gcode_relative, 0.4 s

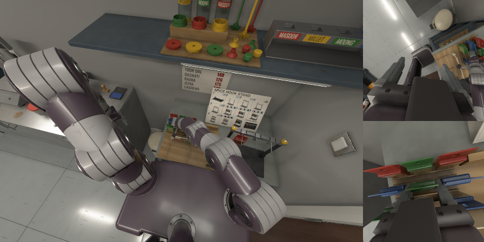R 530 145 78, 47 0 -88, -1 -100 0, 62. L 254 423 391, 0 1 -100, 76 -65 0, 94. Base. Camera 10 20 982, 52 12 -85, 24 -97 0

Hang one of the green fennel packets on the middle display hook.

T1 G91 G1 X-0.1 Y0.3 Z79.9 A0.0 B0.0 C0.0 S57.1
